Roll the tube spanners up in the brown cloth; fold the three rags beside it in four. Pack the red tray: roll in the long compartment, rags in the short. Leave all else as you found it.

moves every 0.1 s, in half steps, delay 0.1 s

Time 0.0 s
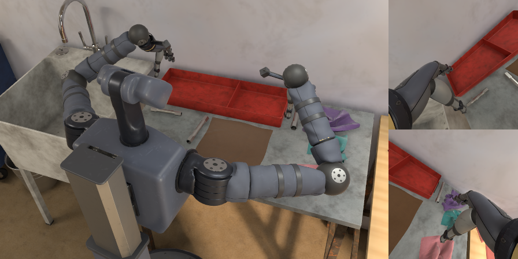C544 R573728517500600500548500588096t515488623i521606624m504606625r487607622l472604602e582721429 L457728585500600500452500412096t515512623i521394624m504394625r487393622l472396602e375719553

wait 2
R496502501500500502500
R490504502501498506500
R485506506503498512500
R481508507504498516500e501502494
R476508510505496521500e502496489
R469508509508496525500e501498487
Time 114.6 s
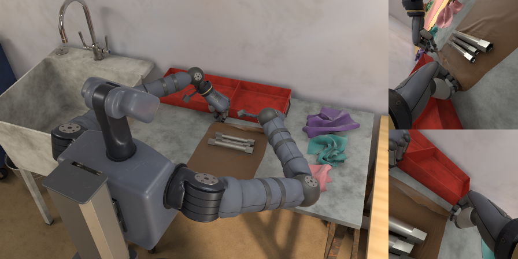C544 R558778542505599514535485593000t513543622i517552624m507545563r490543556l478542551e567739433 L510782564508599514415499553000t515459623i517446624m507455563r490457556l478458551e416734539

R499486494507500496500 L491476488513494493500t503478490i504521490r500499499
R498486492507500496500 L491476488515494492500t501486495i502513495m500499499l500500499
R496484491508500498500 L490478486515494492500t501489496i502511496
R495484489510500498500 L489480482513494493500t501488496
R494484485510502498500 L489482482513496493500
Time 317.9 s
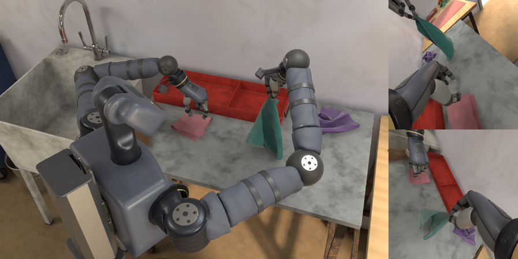C544 R553715515500600499472502596000t516540623i517554624m506545563r490543556l478542551e560700421 L488751537500600500405500533024t515481624i516426625m506456574r490460566l479461560e388715553

hold
R500500500
hold
hold
hold
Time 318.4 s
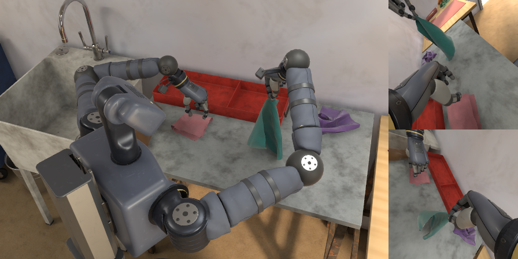C544 R553715515500600499472502596000t516540623i517554624m506545563r490543556l478542551e560700422 L488751537500600500405500533024t515481624i516426625m506456574r490460566l479461560e388715553

hold
hold
hold
hold
hold
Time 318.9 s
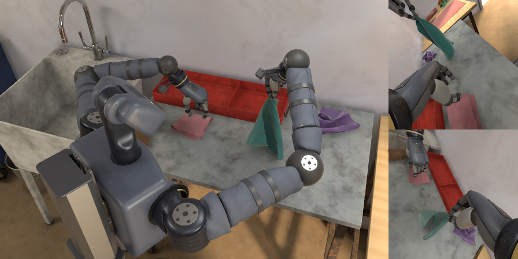C544 R553715515500600499471502596000t516540623i517554624m506545563r490543556l478542551e560700422 L488751537500600500405500533024t515481624i516426625m506456574r490460566l479461560e388715553

hold
hold
hold
hold
hold
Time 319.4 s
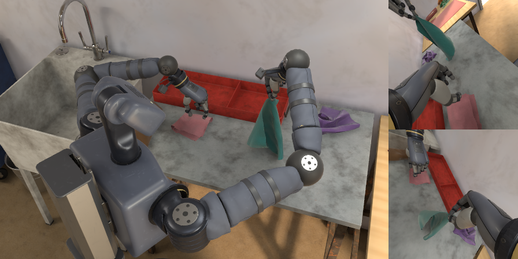C544 R553715515500600499471502596000t516540623i517554624m506545563r490543556l478542551e560700422 L488751537500600500405500533024t515481624i516426625m506456574r490460566l479461560e388715553

hold
hold
hold
hold
hold
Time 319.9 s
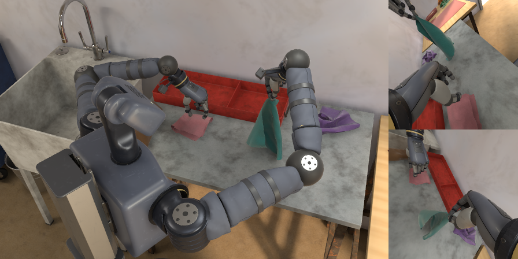C544 R553715515500600499472502596000t516540623i517554624m506545563r490543556l478542551e560700422 L488751537500600500405500533024t515481624i516426625m506456574r490460566l479461560e388715553

hold
hold
hold
hold
hold
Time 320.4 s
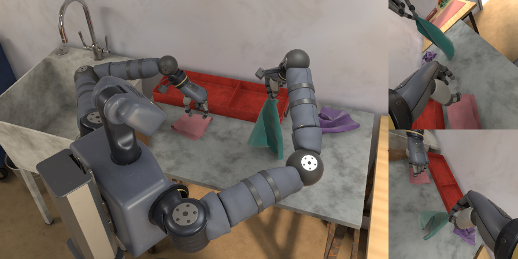C544 R553715515500600499472502596000t516540623i517554624m506545563r490543556l478542551e560700422 L488751537500600500405500533024t515481624i516426625m506456574r490460566l479461560e388715553

hold
hold
hold
hold
hold
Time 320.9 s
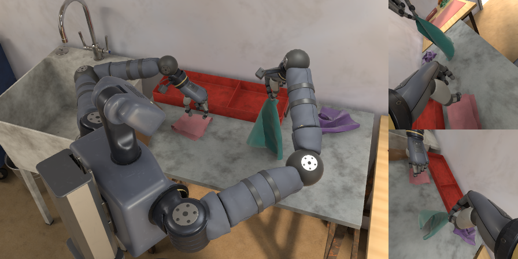C544 R553715515500600499472502596000t516540623i517554624m506545563r490543556l478542551e560700422 L488751537500600500405500533024t515481624i516426625m506456574r490460566l479461560e388715553

hold
hold
hold
hold
hold
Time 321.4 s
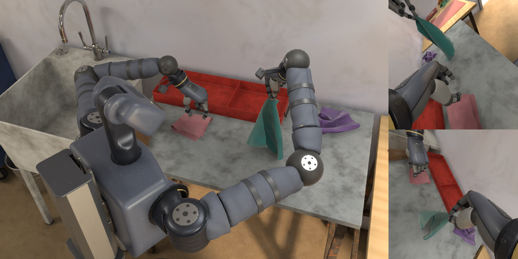C544 R553715515500600499472502596000t516540623i517554624m506545563r490543556l478542551e560700422 L488751537500600500405500533024t515481624i516426625m506456574r490460566l479461560e388715553

hold
hold
R494496499500506500500
R487494499500514500500
R485492497500516498500
R485492497500516500500e502484491
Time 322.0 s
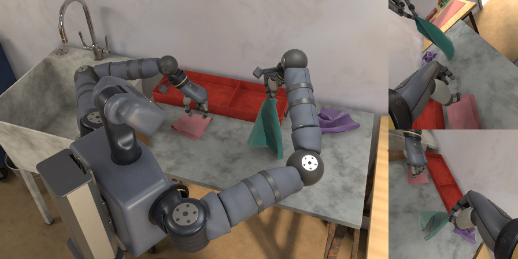C544 R551714515500600498478502598000t516540623i517554624m506545563r490543556l478542551e560699421 L488751537500600500405500533024t515481624i516426625m506456574r490460566l479461560e388715553

R483494498500518500500
R483494498500520500500
R483494498500520500500
R485494497500520500500
R485494497500520500500
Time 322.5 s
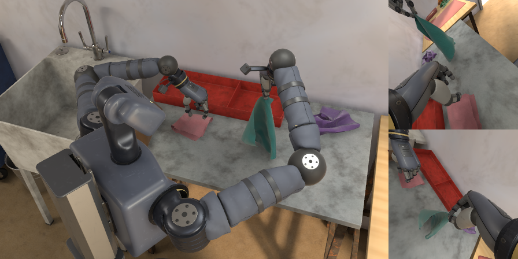C544 R546713514500600498496502600000t516540623i517554624m506545563r490543556l478542551e560695419 L488751537500600500405500533024t515481624i516426625m506456574r490460566l479461560e388715553

R485496497500522500500
R483496498498522500500
R485496496498522500500
R485496496500524500500
R486498495500524500500
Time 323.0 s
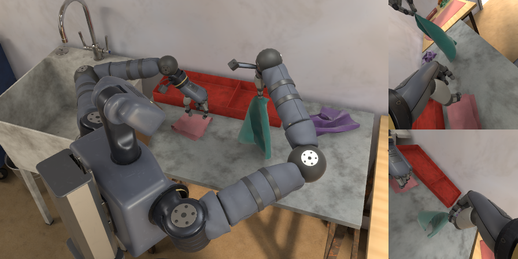C544 R543712513500600498515502599000t516540623i517554624m506545563r490543556l478542551e560693419 L488751537500600500405500533024t515481624i516426625m506456574r490460566l479461560e388715553

R488500495500524500500
R490500494500526500500
R490500492500530500500
R487502491500532500500e492478502
R489504490500534498500
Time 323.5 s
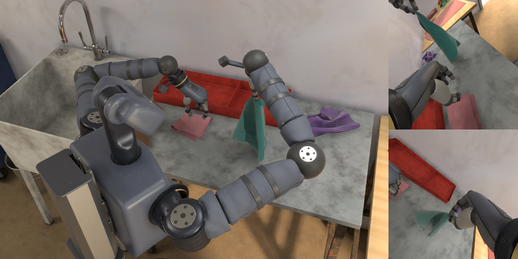C544 R539711512499600498539502592000t516540623i517554624m506545563r490543556l478542551e559690419 L488751537500600500405500533024t515481624i516426625m506456574r490460566l479461560e388715553

R490504492500534498500
R490506492500532500500
R490508492498530500500
R494508493498526500500
R495508495500522500500
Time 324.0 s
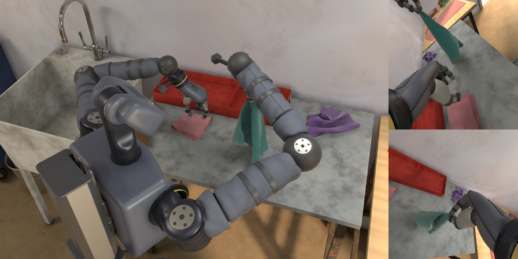C544 R536713509499600498568502573000t515540623i517554624m506545563r490543556l478542551e556685422 L488751537500600500405500533024t515481624i516426625m506456574r490460566l479461560e388715553

R497510495500516500500
R499514496500510500500
R507520496500506500500
R516524496
R521530495500502500500
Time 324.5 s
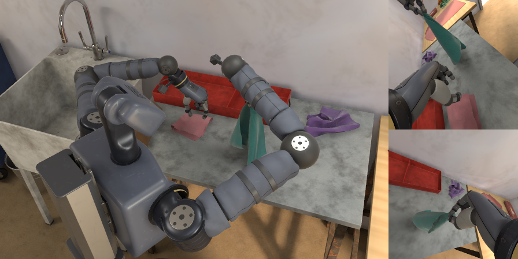C544 R537717509499600499576502565000t515540623i517554624m506545563r490543556l478542551e556687422 L488751537500600500405500533024t515481624i516426625m506456574r490460566l479461560e388715553

R527536491
R531538491500502500500
R535540490e515518478
R536540489500502500500
R535540490
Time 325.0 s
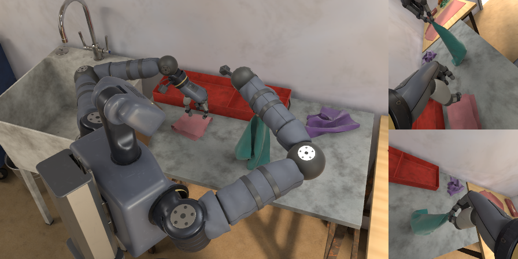C544 R545728506499600499577502564000t515540623i517554624m506545563r490543556l478542551e560692417 L488751537500600500405500533024t515481624i516426625m506456574r490460566l479461560e388715553

R533538490
R531532491
R531532491
R531530491
R531530491
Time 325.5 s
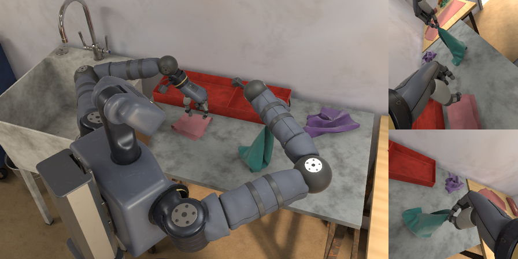C544 R553737504499600498577502564000t515540623i517554624m506545563r490543556l478542551e563698413 L488751537500600500405500533024t515481624i516426625m506456574r490460566l479461560e388715553

R531528491
R531528491
R531526492
R531526492
R531526491
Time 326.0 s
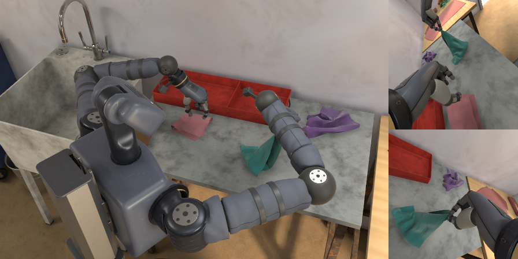C544 R563745501499600498577502563000t515540623i517554624m506545563r490543556l478542551e565704407 L488751537500600500405500533024t515481624i516426625m506456574r490460566l479461560e388715553

R531526491e504510485
R531526491e504504483
R529524491i503485493e504510483
R529522491
R529522493
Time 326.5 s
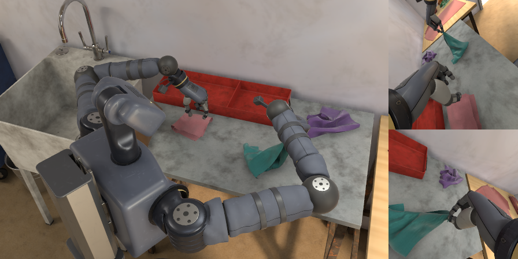C544 R570752499499600498577502564000t516540623i517554624m506545563r490543556l478542551e566706403 L488751537500600500405500533024t515481624i516426625m506456574r490460566l479461560e388715553

R527522493
R527522491
R527522491
R527520491500498500500
R525520492
